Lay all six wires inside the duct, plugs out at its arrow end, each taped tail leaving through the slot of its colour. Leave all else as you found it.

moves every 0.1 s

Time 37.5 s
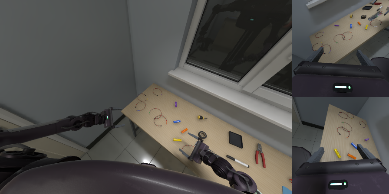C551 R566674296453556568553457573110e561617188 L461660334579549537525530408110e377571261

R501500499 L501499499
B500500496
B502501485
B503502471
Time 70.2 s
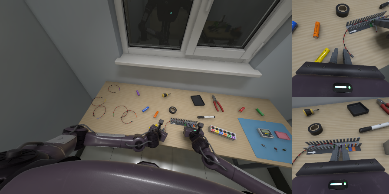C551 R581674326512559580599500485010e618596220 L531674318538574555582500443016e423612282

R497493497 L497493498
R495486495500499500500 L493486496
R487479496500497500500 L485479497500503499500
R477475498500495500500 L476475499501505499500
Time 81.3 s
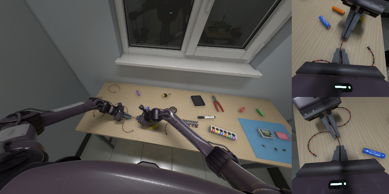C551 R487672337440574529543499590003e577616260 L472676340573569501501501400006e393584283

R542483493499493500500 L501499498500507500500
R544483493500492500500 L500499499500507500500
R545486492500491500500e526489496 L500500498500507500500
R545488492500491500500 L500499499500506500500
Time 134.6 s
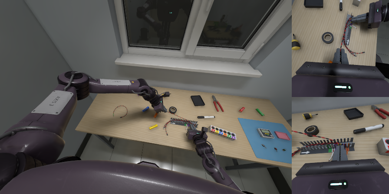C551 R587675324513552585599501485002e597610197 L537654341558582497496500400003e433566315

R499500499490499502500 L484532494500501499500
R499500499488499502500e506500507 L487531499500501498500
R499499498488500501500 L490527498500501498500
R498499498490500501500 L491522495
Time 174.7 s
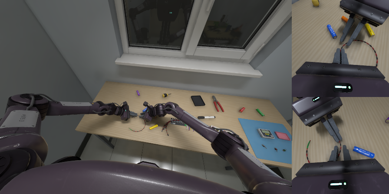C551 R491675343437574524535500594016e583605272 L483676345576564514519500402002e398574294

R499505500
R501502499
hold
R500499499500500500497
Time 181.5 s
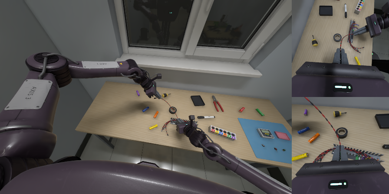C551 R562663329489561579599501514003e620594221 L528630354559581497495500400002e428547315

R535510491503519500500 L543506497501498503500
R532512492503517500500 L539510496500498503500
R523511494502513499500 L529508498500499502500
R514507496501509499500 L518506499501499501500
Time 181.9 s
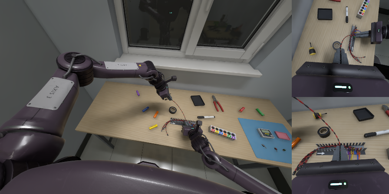C551 R575667327507558581600501491003e617597217 L544633353556583498497499400002e445549318

R506503497 L507503499
L501500498500500500500
hold
hold
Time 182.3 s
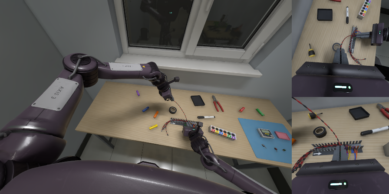C551 R578669326512557581599500485003e617598216 L548634353555584499498500400002e447550318

hold
hold
L497499500
R498498500 L496499500
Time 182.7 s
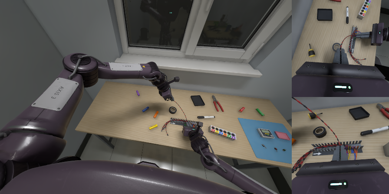C551 R578669326512557581599500485003e616598216 L548634353555584499498500400002e447550318

hold
R498499500
hold
hold
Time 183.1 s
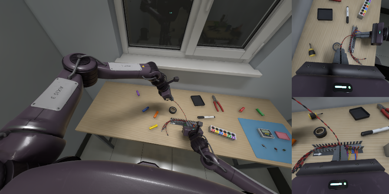C551 R577669326512557581599500485003e616598217 L547634353555584499498500400002e447550318

hold
R499500498 L499500499
R498502498 L499501499
R498505498 L498502499
R498506499 L498503499
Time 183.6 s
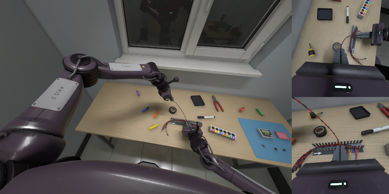C551 R577670326512557581599500485003e616599216 L547635353555584499498500400002e447550318

R499508499 L498505499
R499509499 L497506497
R499507499 L490509493
R499504499 L483513488500501499500
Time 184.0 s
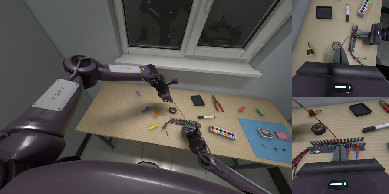C551 R577674326512557581599500485003e614601217 L545638352555584499498500400002e445552318

L476518483
R498500499 L471521480500501498500
L470525480500501498500
R499499499499500500500 L473528482500502498500
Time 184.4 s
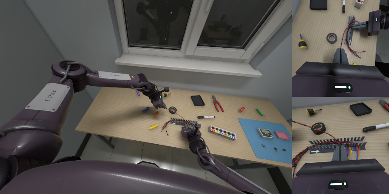C551 R577675326512557581599500485003e614601217 L536646345556583498497500400002e433556316

R499500499496500501500 L477530486500502498500
R499500499493500501500 L480531491500501498500
R499500499489500502500 L485531494500501498500
R499500498486500503500 L487530496500501498500
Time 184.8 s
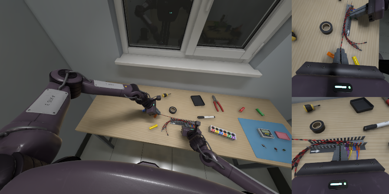C551 R577675326511565575599500485003e616599218 L526662340559581496494500400002e428564314

R499500497488500502500 L490524494
R499500497491500501500 L492518490500501499500
R499500497 L493514487
R499500497498499500500 L494512486
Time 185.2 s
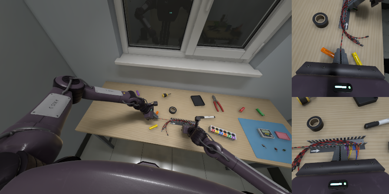C551 R577675326510575566599501485003e617598219 L523671336561579495492500400002e426569313

L495510489
R499500497499500500500 L496508492500498501500
L497503495500495502500
L498498496500492503500
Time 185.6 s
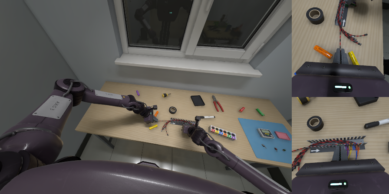C551 R577675326509575565599501485003e617598220 L523675332560580497496500400002e425571312

L499493496500487505500
L501491495500484506500
L502490494499483506500
L502491492499483505500e505498502
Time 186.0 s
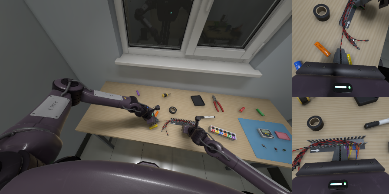C551 R577675326509575565599501485003e617598220 L524672331553584509518499402002e425571312

L502493490500482504500e506500502
L502495488500482503500
L502498487499482501500
L503500487500482500500
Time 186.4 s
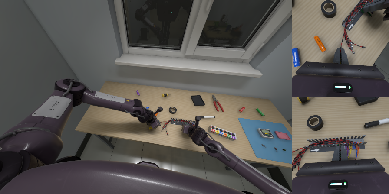C551 R577675325509576565599501485003e617597220 L525670326545586522544500410002e427572312

L504502487501483499500
L504503487502483498500
L504506488503483496500
L505508489504484496500
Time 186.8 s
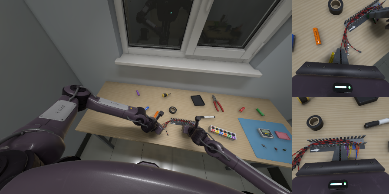C551 R577675325509576565599501485003e617597220 L527672321540584536567500425002e430579310

L504507491504488496500
L502504494503492497500
L500502497
hold
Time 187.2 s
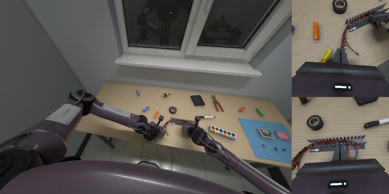C551 R577675326509575565599501485003e617598220 L529674319538581545576500435002e432584309

hold
hold
hold
hold
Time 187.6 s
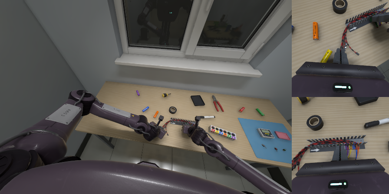C551 R577675326509576565599501485003e617598220 L529674319538581544576500435002e432584309

hold
hold
L499498499500500500513
R498499498500500500510
R498499498500500500508
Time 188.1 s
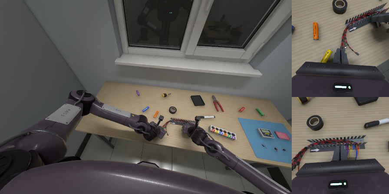C551 R577675325509575565599501485003e617597220 L529674319538581544576500435004e432584309

R499499499
hold
hold
hold
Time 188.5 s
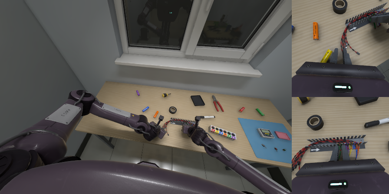C551 R577675325509576565599501485011e617597220 L529674319538581544576500435015e432584309

hold
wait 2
L493497493
L487495486
L485495484
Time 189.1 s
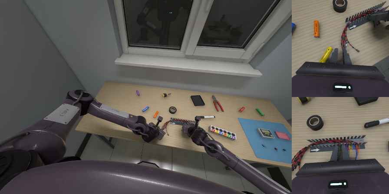C551 R577675325509576565599501485011e617597220 L526673316538581544576500435015e430583309

R499498498 L486495485
R499494497 L491492490
R500488496 L495488494
R503482494501500499500 L493480494502500498500
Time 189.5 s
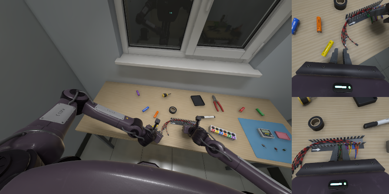C551 R577672325509575565599501485011e619596219 L523669311538581544576500435015e426582308

R509477491502500499539 L488473492503500497535
R519473488503500500500 L482467490505500495500
R527473488504500499500 L479465488508500494500e488464507
R526479490504500499500 L481471489507500494500
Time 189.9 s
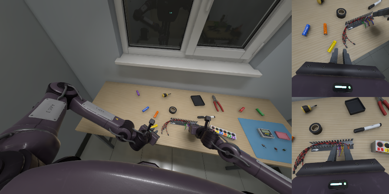C551 R586661320510572568599500485029e626582216 L516656307544574550576500434015e419571310

R522484493504500500500 L485479493506500495500
R521486494504500500500 L487483494505500496500e507482506
R523485493504500499500 L487483494505500496500e489508494
R527482491504500499500 L487484494504499496500e480525487
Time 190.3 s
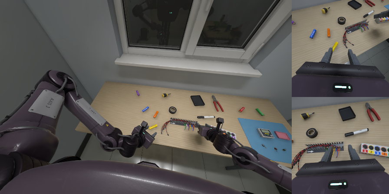C551 R594656318510569572599501485050e630566215 L510648304548568555575500434050e418564311

R526480490504500499500 L488488496504499497500e482526486
R520485493504500499500 L494495499e488516490
R513492496 L498499500e494507495
R507496498 Le498503498
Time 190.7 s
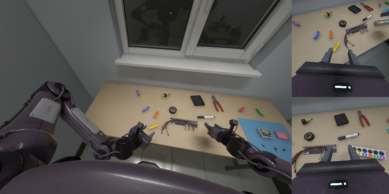C551 R605649315511565576599501485050e633551218 L507644304550564558576500435050e413571308

hold
hold
hold
R498499499
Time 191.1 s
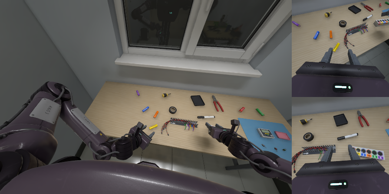C551 R606648315511565576599501485050e633550218 L507644304550564558576500435050e413571307

hold
hold
hold
hold
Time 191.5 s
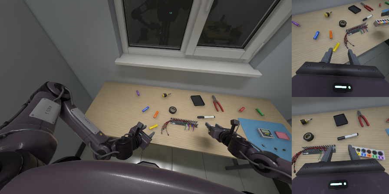C551 R606648315511565576599501485050e633550218 L507644303550564558576500435050e413571307

hold
hold
hold
hold
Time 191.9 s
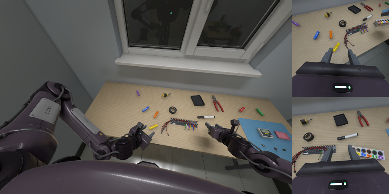C551 R606648315511565576599501485050e633550218 L507644304550564558576500435050e413571307

done
